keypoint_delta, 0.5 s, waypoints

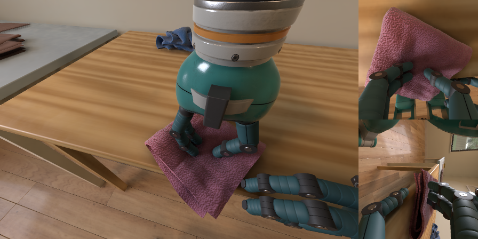R 103 196 26, -89 38 24, -37 -92 8, 36, tips 0 -27 145, 12 26 147, -12 26 147. L 45 184 100, 4 100 -2, 93 -4 -37, 20, tips 0 19 145, 12 -18 147, -12 -18 147. Base. Head 14 49. Camera 215, 0 76 65, 100 0 0

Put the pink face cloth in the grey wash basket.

R486505504502506499497495500t500497500i500503500m500503500 L500501500504499498496499501t500500501i500499499m500499500 B500500500
